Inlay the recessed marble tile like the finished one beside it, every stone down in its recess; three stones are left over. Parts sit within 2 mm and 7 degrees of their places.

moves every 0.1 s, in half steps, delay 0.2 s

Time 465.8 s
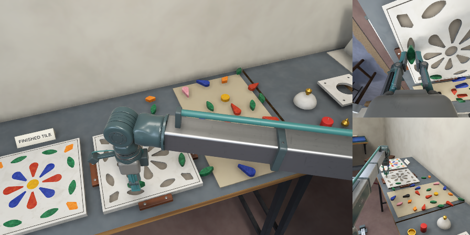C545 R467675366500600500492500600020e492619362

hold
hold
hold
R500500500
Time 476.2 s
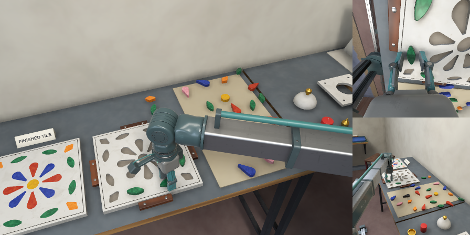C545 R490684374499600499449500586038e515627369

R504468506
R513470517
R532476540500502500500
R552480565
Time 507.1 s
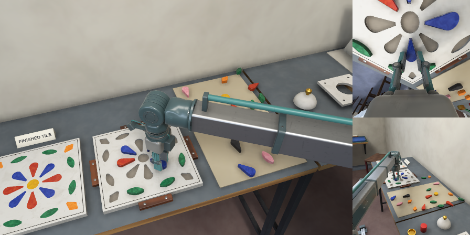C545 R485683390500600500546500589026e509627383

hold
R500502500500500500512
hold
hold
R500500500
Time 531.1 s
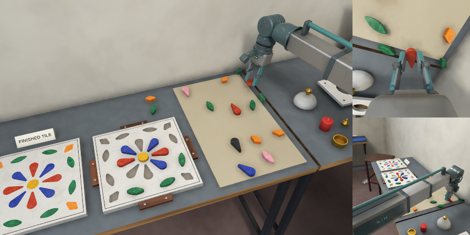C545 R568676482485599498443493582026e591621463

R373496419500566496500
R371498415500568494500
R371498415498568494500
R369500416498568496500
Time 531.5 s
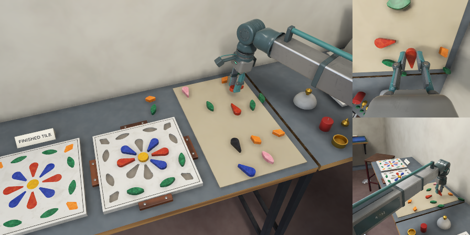C545 R544675467489599504482494598026e571620449

R369500416496568496500
R369500416496570496500
R371500415496570496500
R371500415496570496500
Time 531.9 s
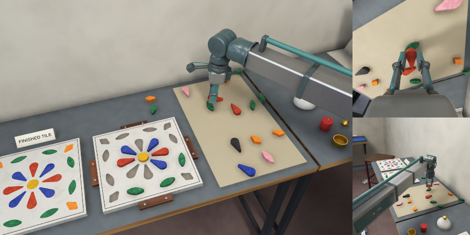C545 R525675454493600505517496599026e548619436

R371500415496568498500
R371500415496568498500
R369500416494568498500
R369502414494568498500
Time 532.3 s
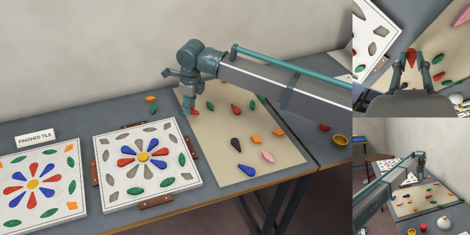C545 R503675440497600505554497584026e526619424

R369506414494568500500
R373510415494568500500
R381512423494564500500
R396514432494556500500
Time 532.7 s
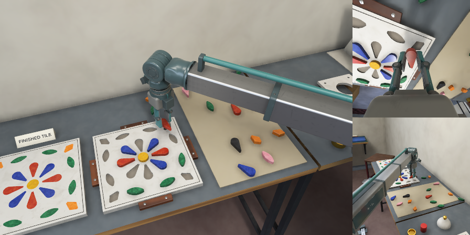C545 R480675425500600503583499556026e503620413

R425514450496540500500
R454512471498524502500
R479508487498512502500
hold
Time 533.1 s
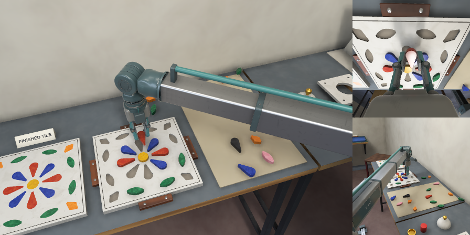C545 R466678415500600500595500532026e489622406

hold
R500500500
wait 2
R500510500502500500500
R500518498
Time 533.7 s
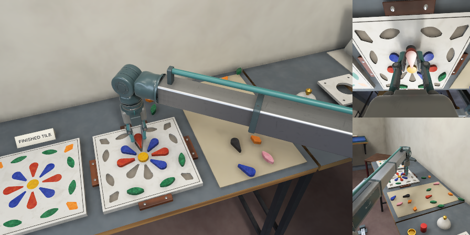C545 R465678414500600500595501530026e488622406

R500524498
R500520500
R500516500
R500512500
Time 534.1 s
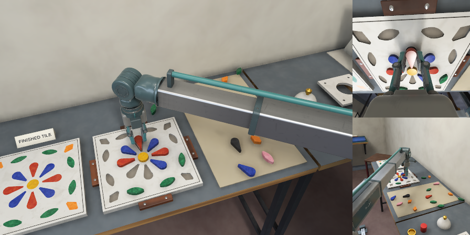C545 R465682414500600500596500530026e488625405

R500508500
hold
hold
R500500500500500498512
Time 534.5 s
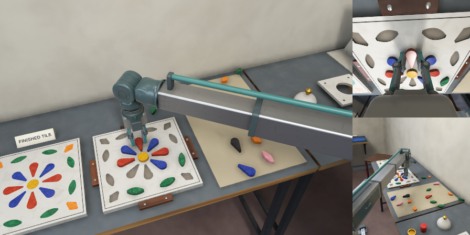C545 R465683414500600500596500530026e488627405

hold
hold
hold
R500498500
R500488500500500502500
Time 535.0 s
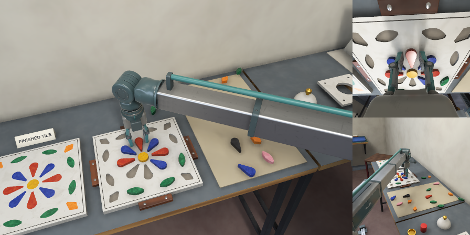C545 R465683414501600500596499530038e488627405

R502476502
R508468504
R518470507
R545476517500498500500
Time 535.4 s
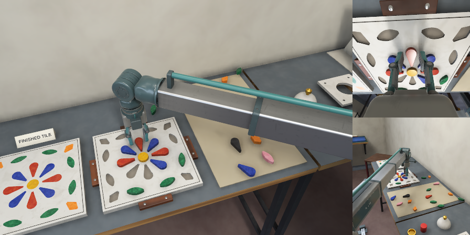C545 R465679415500600501596500530038e489624405

R574482530
R603486542500496500500
R619492549500496500500
R629496552500496500500
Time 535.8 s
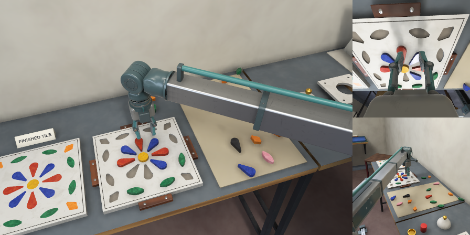C545 R476677419500600500595500531038e499621409

R631498554500496500500
R633500554500494500500
R631500554
R631502552500494498500
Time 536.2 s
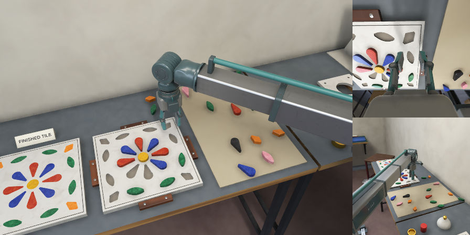C545 R498676428499600500594501533038e520620417

R631500554
R633502554500496498500
R633502554500496498500
R633506552500494500500
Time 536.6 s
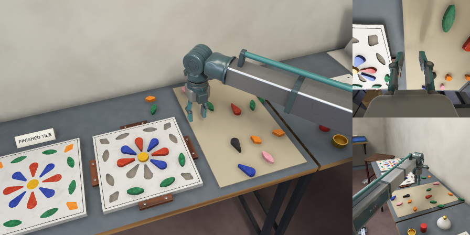C545 R520676438500600500593500536038e542621424

R629508552
R621512549500496500500
R605512544500496498500
R576512532
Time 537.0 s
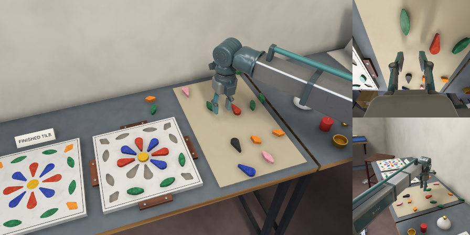C545 R543677447499600500592501539038e562622431

R547510519
hold
hold
hold
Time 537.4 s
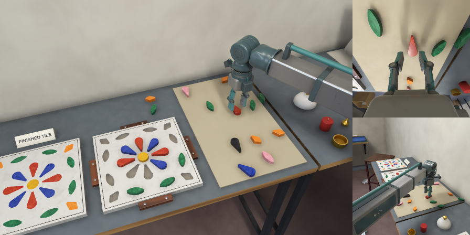C545 R553679451500600500592500540038e571623434

R500500500
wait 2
R500514500
R500526500500502500500
R500532500
R500528500
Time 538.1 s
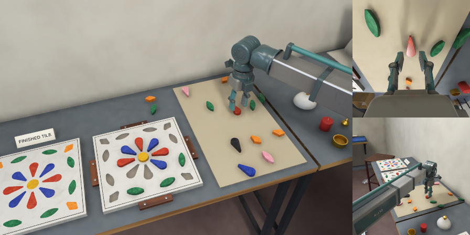C545 R553680451500600500592500540038e571625434

hold
hold
hold
hold
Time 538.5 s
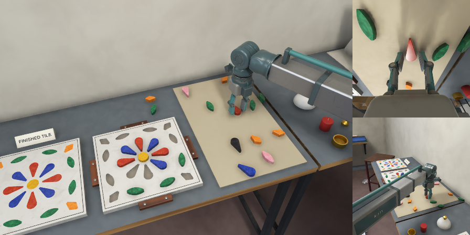C545 R553685451500600500592500539038e571628434

R500500500500500500479
hold
hold
hold
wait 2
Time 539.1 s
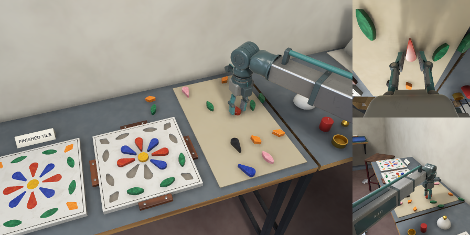C545 R553685451500600500592500539027e571628434

hold
hold
R500492500
R500476500
R498462498
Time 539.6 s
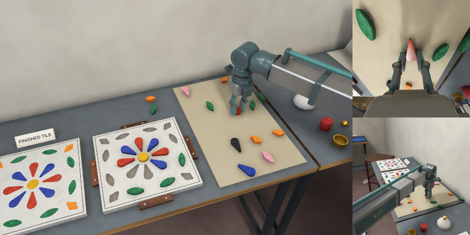C545 R553685451500600500592500539026e571628434

R492456492
R473462476
R447468453500502500500
R422476430500504500500
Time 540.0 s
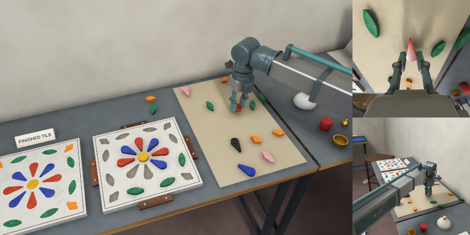C545 R552679450500600500592500539026e570622433

R401486414500504500500
R388494402500504500500
R384498399500504500500
R382498397
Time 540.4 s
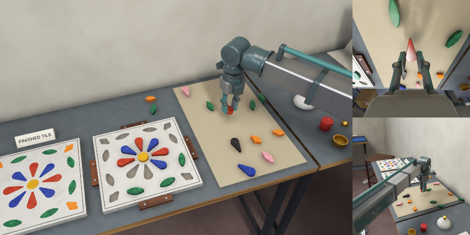C545 R539675439500600500593500537026e557620422

R382500397498504502500
R382500397498504502500
R382500397500506502500
R384500397
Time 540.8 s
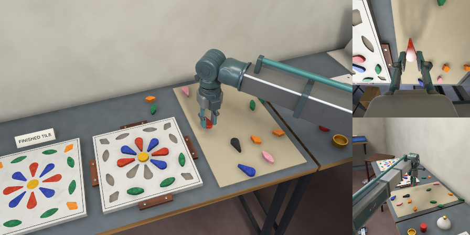C545 R516675419500600500594500535026e538619407

R384502397500504500500
R384504397498504500500
R382508397498504500500
R388510400
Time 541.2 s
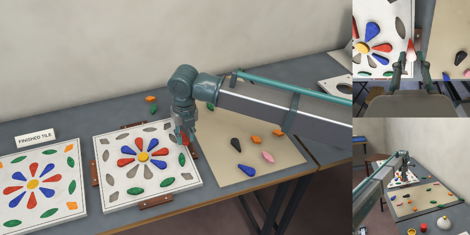C545 R499675403500600501594500533026e520619392

R397514410500504502500
R420514429
R447514451
R472510474
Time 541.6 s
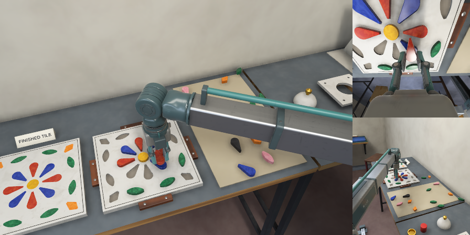C545 R480677386500600500595500531026e503621379

hold
R496502498
hold
hold
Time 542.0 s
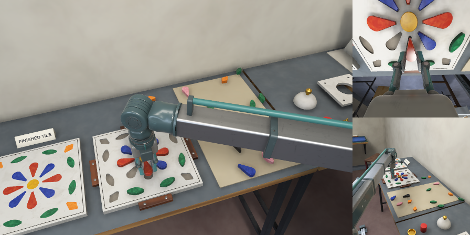C545 R475678381500600500595500530026e500622376

R500510500500502500500
R500518500500504500500
R500524500
R500520500
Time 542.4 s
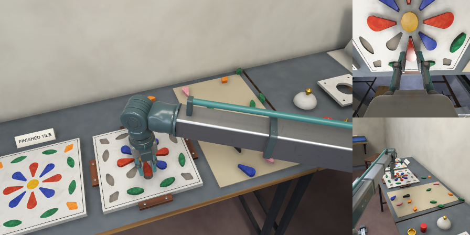C545 R475680381500600500596500529026e500624376

R500516500
R500512500
R500508500
hold
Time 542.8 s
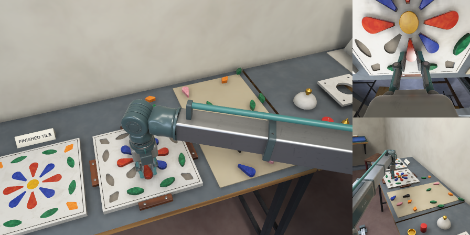C545 R475683381500600500596500528026e499626376

hold
R500500500500500500512
hold
hold
hold
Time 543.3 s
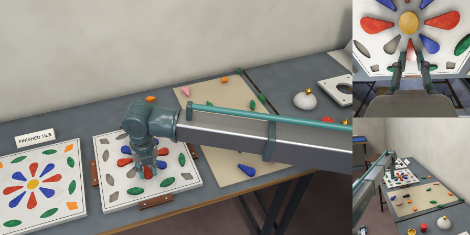C545 R475683381500600500596500528030e499627376

R500498500
R500488500
R502476500
R508470500500498500500
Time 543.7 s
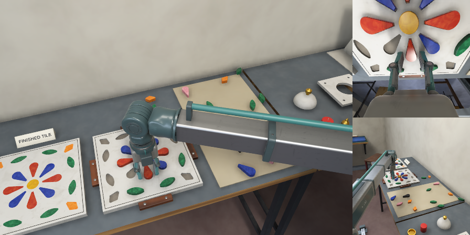C545 R475683381500600500596500528038e499626376

R522470501500494500500
R554476501500488500500
R588480503500480500500
R622486503500472500500
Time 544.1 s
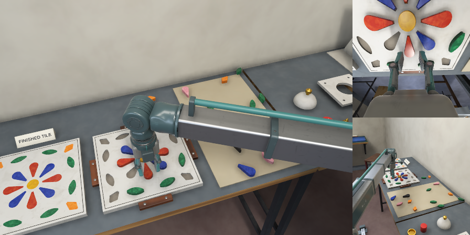C545 R478678382500600500595500531038e503622376

R642492502500466500500
R654496501500464500500
R656500501500462500500
R658502503500462498500
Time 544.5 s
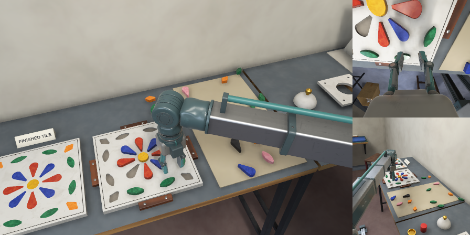C545 R501676382499600500588501548038e525621376

R658504503500462498500
R658506503500464498500
R654508503500464498500
R642510502500466500500
